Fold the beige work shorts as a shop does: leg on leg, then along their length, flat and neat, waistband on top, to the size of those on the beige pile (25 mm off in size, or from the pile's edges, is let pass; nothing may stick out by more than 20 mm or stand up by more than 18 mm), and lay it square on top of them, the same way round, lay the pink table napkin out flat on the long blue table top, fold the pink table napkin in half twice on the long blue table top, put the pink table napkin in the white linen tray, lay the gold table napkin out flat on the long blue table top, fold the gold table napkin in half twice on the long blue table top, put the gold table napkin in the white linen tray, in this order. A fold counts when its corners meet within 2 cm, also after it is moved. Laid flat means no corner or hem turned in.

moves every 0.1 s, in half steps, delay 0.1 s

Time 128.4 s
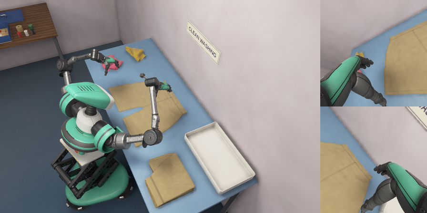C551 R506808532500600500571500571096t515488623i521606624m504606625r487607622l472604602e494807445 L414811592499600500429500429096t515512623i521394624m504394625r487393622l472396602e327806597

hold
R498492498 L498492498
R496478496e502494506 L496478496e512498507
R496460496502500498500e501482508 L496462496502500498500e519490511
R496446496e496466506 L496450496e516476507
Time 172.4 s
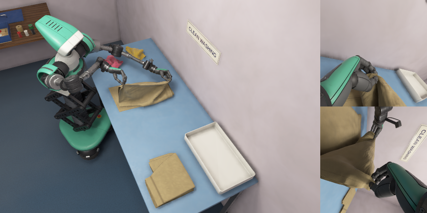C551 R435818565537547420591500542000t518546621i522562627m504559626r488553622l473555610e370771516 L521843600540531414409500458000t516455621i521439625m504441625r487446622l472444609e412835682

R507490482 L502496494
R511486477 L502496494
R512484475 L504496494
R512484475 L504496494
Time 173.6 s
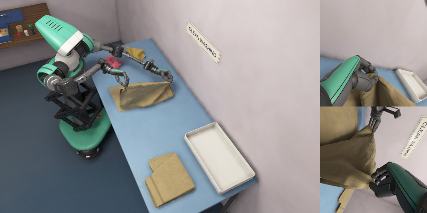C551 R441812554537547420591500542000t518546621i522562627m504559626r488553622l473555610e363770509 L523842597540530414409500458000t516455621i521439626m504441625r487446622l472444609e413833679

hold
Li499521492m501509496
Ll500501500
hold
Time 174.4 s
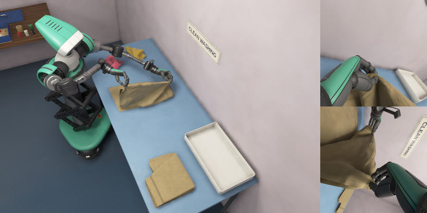C551 R441812554537547420591500542000t518546621i522562627m504559626r488553622l473555610e363770509 L523842597540530414409500458000t516455622i521439626m504441625r487447622l472444610e413833679

Lm500510496
hold
R498504504 L498500500
R497508508 L496502502r500501500l500501500
R495512512 L494502504
R493516516 L494504506
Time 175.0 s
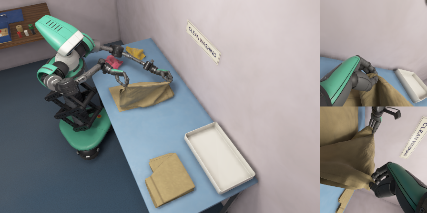C551 R440813555537547420591500542000t518546621i522562627m504559626r488553622l473555610e364770509 L522842597540531414409500458000t516455622i520439626m503442625r487447622l472445610e413834679

R491520521 L495506508
R489522523 L495508508
R487524523 L495506510502500500500
R488524525 L495506510i499522492
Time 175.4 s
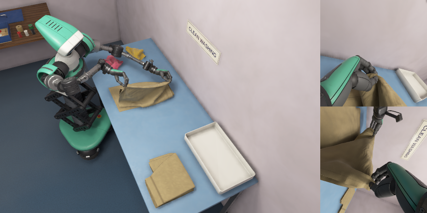C551 R439817559537547420591500542000t518546621i522562627m504559626r488553622l473555610e367771512 L521844599540531414409500458000t516455622i520439626m503442625r487447622l472445610e412835680

R488524525502500500500 L495508510
R488522525502500502500 L495508510i500522491
R487522523502500502500 L495508510500500502500t504473486m502510496l500501500
R488522525502500502500 L495508510r500501500
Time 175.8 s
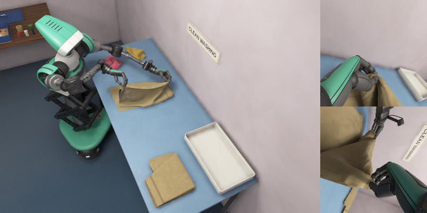C551 R436823565537548420591500542000t518546621i522562627m504559626r488553622l473555610e370773515 L520846601540531414409500458000t516455622i521440626m503442625r487447622l472445610e411835682

R488522525 L495508512502502500500t503472485
R488522525502500500500 L495508512i497522491m500510495
R488522525504500500500 L495508512502500500500
R488522525e514502525 L495508512
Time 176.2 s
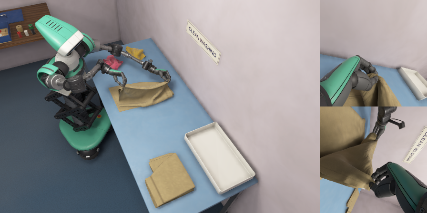C551 R434828570537549421591500542000t518546621i522562627m504559626r488553622l473555610e374774519 L519848604539532414409500458000t516455622i520440626m504443625r487448622l472446610e410835685

R488522525502500502500e510486531 L495508512
R488520525 L495508512
R488520527 L495506514
R486522525502500500500 L495508514502500502500
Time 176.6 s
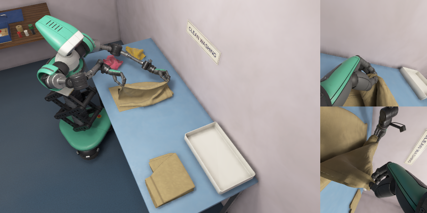C551 R431832575536550422591500542000t518546621i522562627m504559626r488553622l473555610e376773525 L519850606540533414409500458000t515455622i518439626m503443625r487448622l472446610e409836687

R486522525 L495510512
R488522525502500502500 L495508512
R488520525 L495510512
R488520527 L495508512
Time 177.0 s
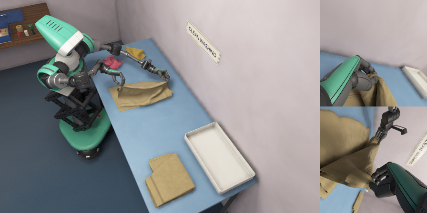C551 R429837580536552422591500542000t518546621i522562627m504559626r488553622l473555610e379776530 L518852609540534415409500458000t515455622i518439626m503443625r487448622l472446610e408836689

R486522527502500500500 L495508512
R488522525 L495508512
R487518523 L495506512502500500500
R489516519 L495506510
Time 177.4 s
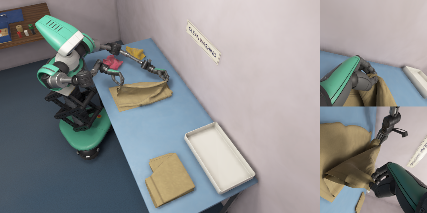C551 R427841585536552423591500542000t518546621i522562627m504559626r488553622l473555610e382779535 L517854611539534415409500458000t515455622i518439626m503443625r487448622l472446610e406837691

R491512515502500502500 L497504508
R495508510 L498504504
hold
hold
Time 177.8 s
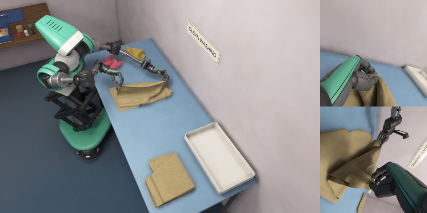C551 R425844589536553423591500542000t518546621i522562627m504559626r488553622l473555610e383781539 L516855613540534415409500458000t515455622i518439626m503443625r487448622l472446610e405837692

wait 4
R502494496 L500496498
R503490490 L500494496
R507482484 L499492492
R509476477498500498500 L501492490
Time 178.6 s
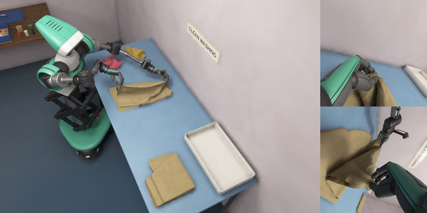C551 R425844588536553423591500542000t518546621i522562627m504559626r488553622l473555610e383780538 L516855613539534415409500458000t515455622i518439626m503443625r487448622l472446610e405837692

R510470471 L503490488498500500500
R512468469 L503488486
R514466467e484490463 L503486486
R514466465e482490465 L503486484
